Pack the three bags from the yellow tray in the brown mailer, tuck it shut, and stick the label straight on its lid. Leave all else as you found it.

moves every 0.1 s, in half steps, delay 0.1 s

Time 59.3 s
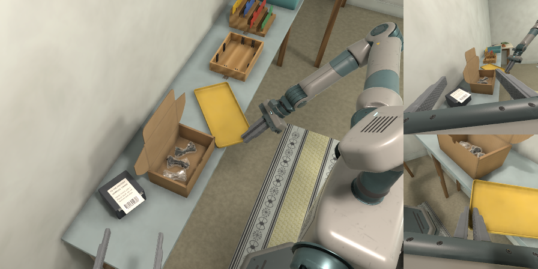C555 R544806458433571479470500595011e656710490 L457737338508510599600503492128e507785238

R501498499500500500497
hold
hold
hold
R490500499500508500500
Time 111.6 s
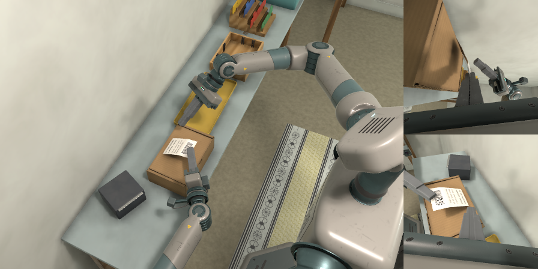C555 R483775454441571461446500584000e606732494 L492777428488511599482402508000e464761285

R467520428e448516489 L508534494495498493500
R461528415501500499500 L507534493
R464536417 L505530494
R470542431 L505526494499500499500
R482540454
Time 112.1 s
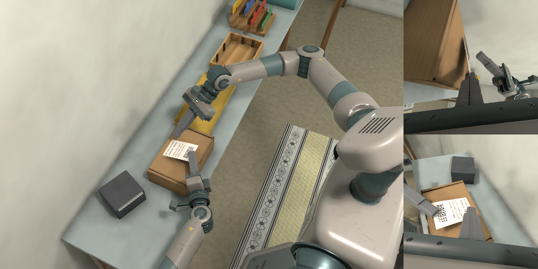C555 R476779442441571462445500584000e598735492 L493783427488513598479403511000e466764284

R488536474
R496528489 L503502497
R500522494
R500514497
L501498499
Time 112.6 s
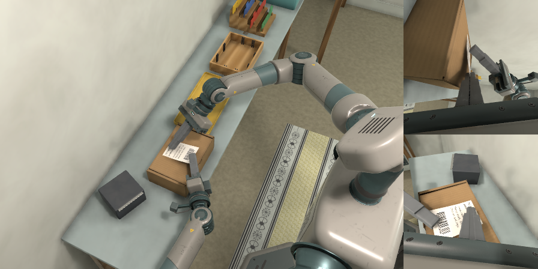C555 R474787436441571462446500584000e594740489 L493785427488514598479403511000e467765284

R501504499
hold
hold
L501492499500500500513
L501488499
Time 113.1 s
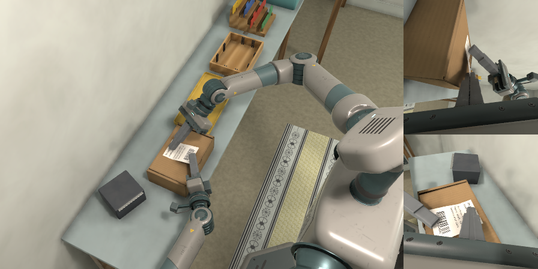C555 R474787436441571462446500584000e594740489 L493785427488514598479403511000e467765284

L501486499
L504490496
L516492482
L527490463
L525482439
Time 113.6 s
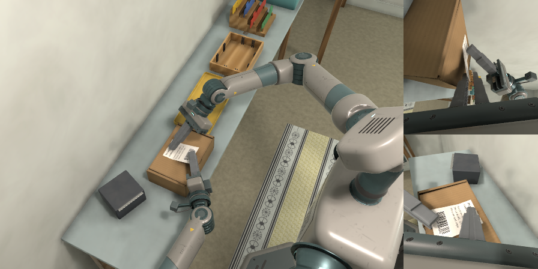C555 R474787436441571461446500584000e594741489 L494783427488514598479403511013e466764284

L515468420501500499510
L498452400e486460407
L485440388501500501519
L474434381
L473434383500502500528
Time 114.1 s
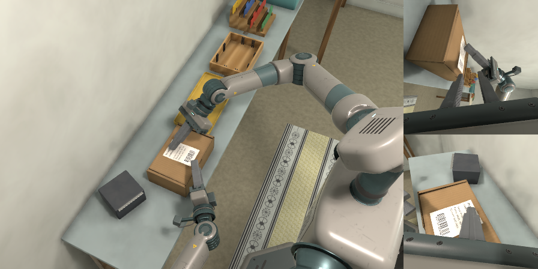C555 R474787436441571462446500584000e594741489 L496777411487514598479403511042e465760269

L477442399
L481452422
L490472454
L496486478
hold
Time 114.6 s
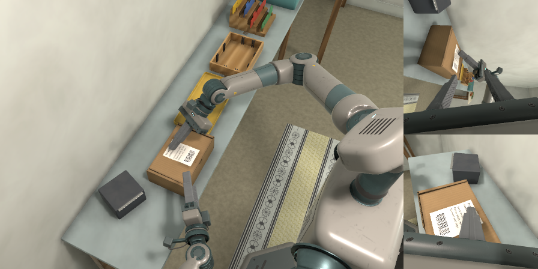C555 R474787436441571462446500584000e594741489 L491766391488514598479403511070e465747248

hold
hold
hold
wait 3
R504486496500498500500
R509472492
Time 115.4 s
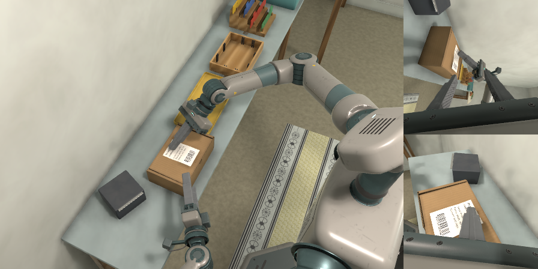C555 R474787436441571462446500584000e594741489 L491766391488514598479403511070e465747247

R527468484 L501500499
R544478477
R549498474
R541514480
R525524487
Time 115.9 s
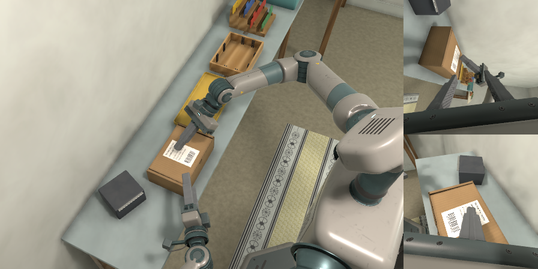C555 R480784433441571461445500584000e598739491 L491766391488514598479403511070e465747247

R512526495
R505520497
R504506498
R505486497
R511470494
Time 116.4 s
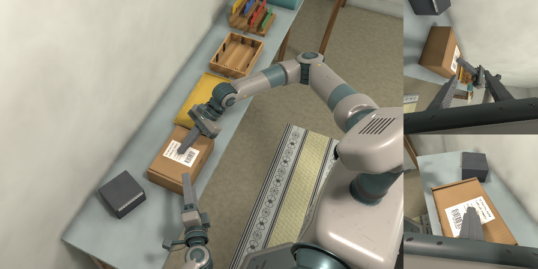C555 R482787432441571461445500584000e600741490 L491766391488514598479403511070e465747247

R529466485
R544478477
R548498476e532494507
R540514479
R525524487
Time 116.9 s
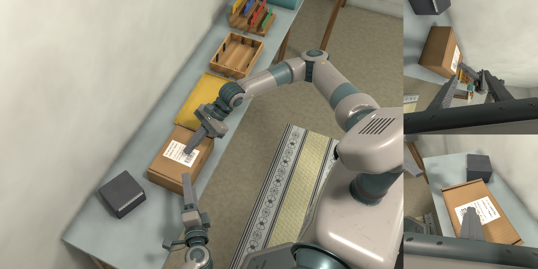C555 R488784429441571461445500584000e604739492 L491766391488514598479403511070e465747247

R512528492
R505520497
hold
hold
R506478502
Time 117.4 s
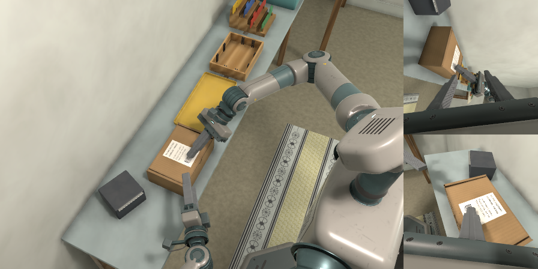C555 R491788428441571461445500583000e607740491 L491766391488514598479403511070e465747247

R516454509501500499510
R537424527500500500507
R562410542500500500522
R581404556
R589402560500498500532
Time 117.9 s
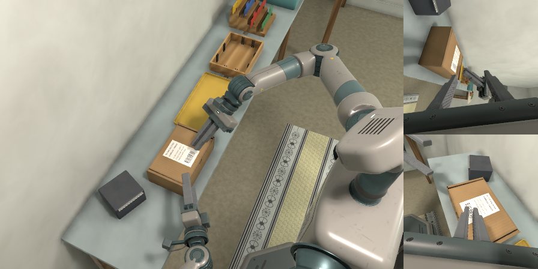C555 R495779431441571461445500584010e612734494 L491766391488514598479403511070e465747247

R590404561
R586406560500498500540
R574420549500500500540
R559436539500500500522
R537460522
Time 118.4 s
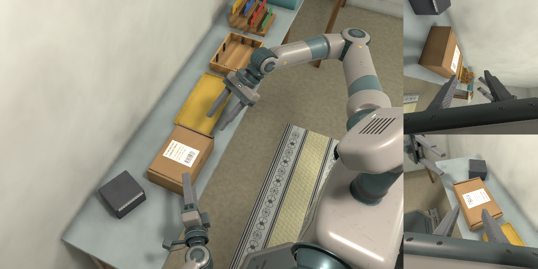C555 R514758445441571462445500584070e633720495 L491766391488514598479403511070e465747247

hold
hold
hold
L501498499
hold
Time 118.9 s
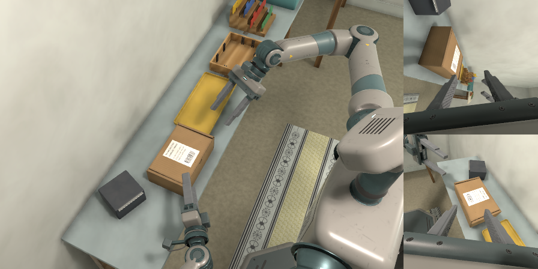C555 R517755447441571461445500583070e638716495 L491766391488514598479403511070e465747247

hold
hold
hold
hold
hold
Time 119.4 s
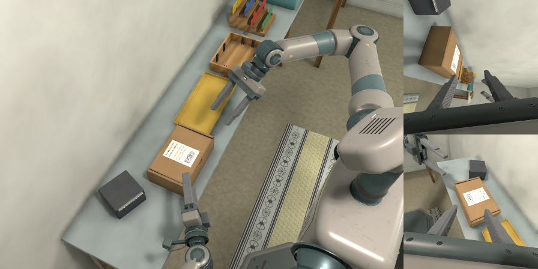C555 R517755447441571461445500583070e638716495 L491766391488514598479403511070e465747247

hold
hold
hold
hold
hold
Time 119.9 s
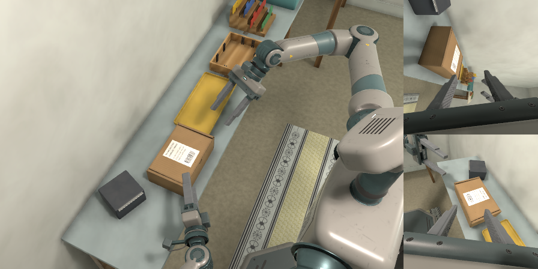C555 R517755447441571461445500583070e638716495 L491766391488514598479403511070e465747247

done
